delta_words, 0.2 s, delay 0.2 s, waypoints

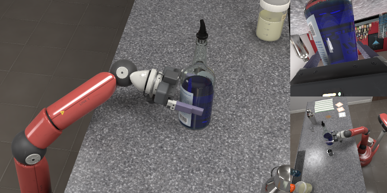R 151 882 968, 96 17 -24, 24 0 97, 110. Camera 2028, 0 67 74, 100 0 0

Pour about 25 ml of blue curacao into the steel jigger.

R right 0 tipaway 0 close 29
